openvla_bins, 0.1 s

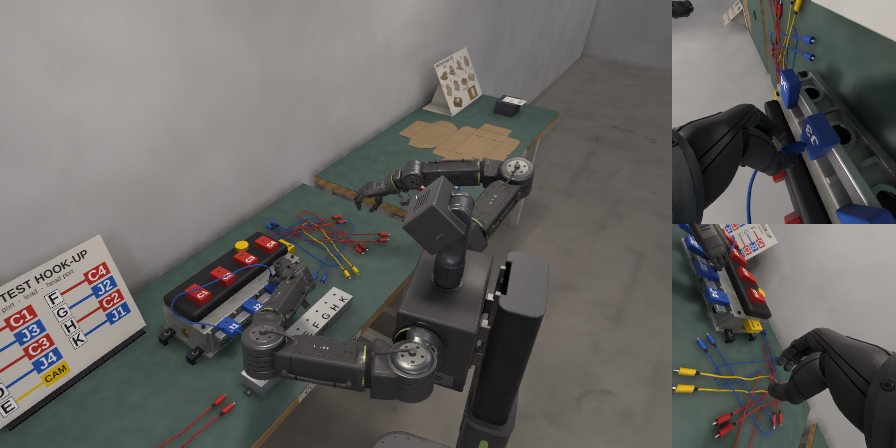R 96 -51 1631, -24 64 73, -96 -26 -10, 25, tips 12 20 104, 18 58 106, 3 58 106, -10 59 102, -23 60 92. L -189 161 1505, -77 31 56, -35 53 -77, 3, tips 13 -28 104, 14 -49 105, 6 -38 53, -9 -36 47, -18 -35 43. Base. Camera 1137, 1 -82 -58

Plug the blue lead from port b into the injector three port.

128 128 128 128 128 128 81 128 128 128 128 128 128 128 128 128 128 128 128 128 128 128 128 128 128 128 128 128 0 128 126 126 128 129 126 128 128 128 128 128 128 128 128 128 128 128 128
